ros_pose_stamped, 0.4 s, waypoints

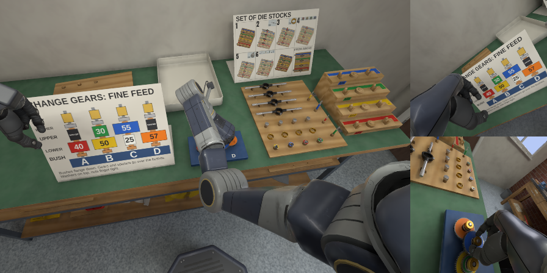R 501 -185 59, 1 0 -100, -60 -80 0, 10, tips 18 30 124, 15 65 125, 7 45 63, -10 43 56, -22 42 51. L 422 259 348, 0 0 -100, -100 0 0, 14, tips 15 -27 124, 15 -67 126, 7 -44 74, -10 -40 66, -21 -39 59. Base. Head -14 54. Camera 104 -16 683, 56 -14 -81, -25 -97 0
right_pose: {position: {x: 0.5014, y: -0.1849, z: 0.0587}, orientation: {x: 0.949, y: -0.314, z: 0.003, w: 0.000}}
right_gripper: {position: 0.0102}
right_thumb: {thumb_x: 0.0177, thumb_y: 0.0297, thumb_z: 0.1239}
right_index: {index_x: 0.0155, index_y: 0.0653, index_z: 0.1252}
right_middle: {middle_x: 0.0069, middle_y: 0.0446, middle_z: 0.0629}
right_ring: {ring_x: -0.0099, ring_y: 0.0432, ring_z: 0.0558}
right_little: {little_x: -0.0218, little_y: 0.0416, little_z: 0.0508}
left_pose: {position: {x: 0.4223, y: 0.2590, z: 0.3476}, orientation: {x: -0.708, y: 0.706, z: 0.002, w: 0.001}}
left_gripper: {position: 0.0138}
left_thumb: {thumb_x: 0.0152, thumb_y: -0.0267, thumb_z: 0.1244}
left_index: {index_x: 0.0152, index_y: -0.0674, index_z: 0.1255}
left_middle: {middle_x: 0.0065, middle_y: -0.0437, middle_z: 0.0738}
left_ring: {ring_x: -0.0098, ring_y: -0.0400, ring_z: 0.0660}
left_little: {little_x: -0.0210, little_y: -0.0385, little_z: 0.0595}
base: {forward: 0.0000, left: 0.0000, turn_left: 0.000}
head: {pan: -0.249, tilt: 0.950}

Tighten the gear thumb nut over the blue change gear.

right_pose: {position: {x: 0.4998, y: -0.1832, z: 0.0577}, orientation: {x: 0.987, y: -0.159, z: -0.001, w: 0.001}}
right_gripper: {position: 0.0138}
right_thumb: {thumb_x: 0.0155, thumb_y: 0.0263, thumb_z: 0.1239}
right_index: {index_x: 0.0155, index_y: 0.0665, index_z: 0.1252}
right_middle: {middle_x: 0.0059, middle_y: 0.0442, middle_z: 0.0701}
right_ring: {ring_x: -0.0098, ring_y: 0.0388, ring_z: 0.0623}
right_little: {little_x: -0.0217, little_y: 0.0393, little_z: 0.0557}
left_pose: {position: {x: 0.4225, y: 0.2589, z: 0.3476}, orientation: {x: -0.708, y: 0.706, z: 0.002, w: 0.002}}
left_gripper: {position: 0.0135}
left_thumb: {thumb_x: 0.0151, thumb_y: -0.0268, thumb_z: 0.1244}
left_index: {index_x: 0.0151, index_y: -0.0668, index_z: 0.1255}
left_middle: {middle_x: 0.0064, middle_y: -0.0430, middle_z: 0.0738}
left_ring: {ring_x: -0.0099, ring_y: -0.0404, ring_z: 0.0658}
left_little: {little_x: -0.0214, little_y: -0.0390, little_z: 0.0587}
